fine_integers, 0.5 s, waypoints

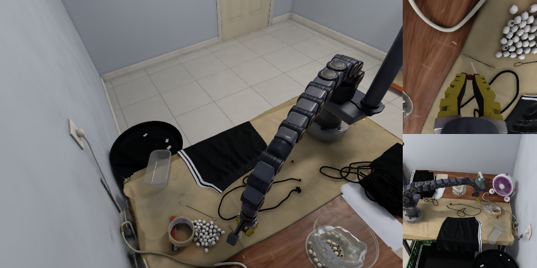R 571 225 54, 11 4 -99, 37 -93 1, 5. Camera 740 438 802, -22 -64 -74, -89 43 -11
57056,22468,5367,-30667,-5871,-1790,548

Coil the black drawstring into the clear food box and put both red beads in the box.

63750,5516,9872,-30950,-1356,-6898,34
